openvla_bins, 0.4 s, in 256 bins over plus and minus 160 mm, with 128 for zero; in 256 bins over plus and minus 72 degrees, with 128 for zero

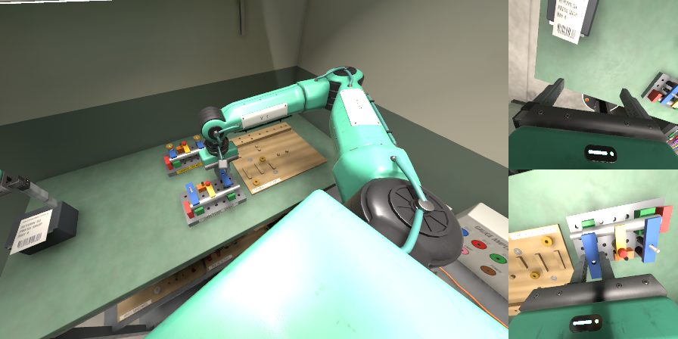R -111 18 606, -1 66 75, -88 35 -32, 23. L -511 104 361, 0 66 75, 77 -48 43, 110. Base. Head -40 48. Camera 1434, 0 -66 -75

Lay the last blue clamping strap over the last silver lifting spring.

128 140 142 128 128 128 0 128 128 128 128 128 128 255 128 128 128 128 128
